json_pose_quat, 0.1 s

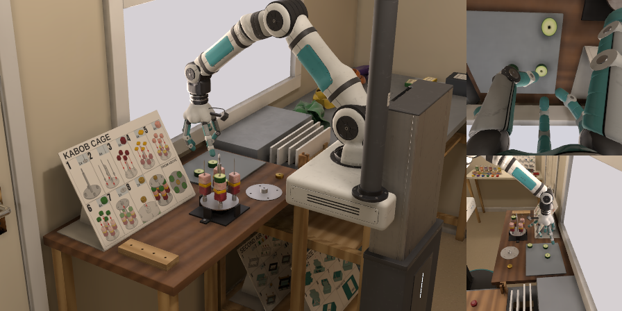R 651 -77 990, -1 1 -100, 79 61 0, 41, tips 0 -28 147, 112 -36 130, 17 23 147, -16 23 147, -112 -37 130. Base. Camera -640 1687 1918, 50 -76 -41, -84 -55 0
{"arm": {"position": [0.651, -0.077, 0.990], "rotation": [0.004, -0.442, -0.897, -0.001], "gripper": 0.041, "thumb": [0.000, -0.028, 0.147], "index": [0.112, -0.036, 0.130], "middle": [0.017, 0.023, 0.147], "ring": [-0.016, 0.023, 0.147], "little": [-0.112, -0.037, 0.130]}, "base": [0.000, 0.000, 0.000]}

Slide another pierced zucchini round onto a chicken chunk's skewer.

{"arm": {"position": [0.660, -0.082, 0.954], "rotation": [-0.001, -0.439, -0.898, -0.002], "thumb": [0.000, -0.027, 0.147], "index": [0.113, -0.037, 0.129], "middle": [0.017, 0.023, 0.148], "ring": [-0.017, 0.023, 0.147], "little": [-0.114, -0.037, 0.128]}}
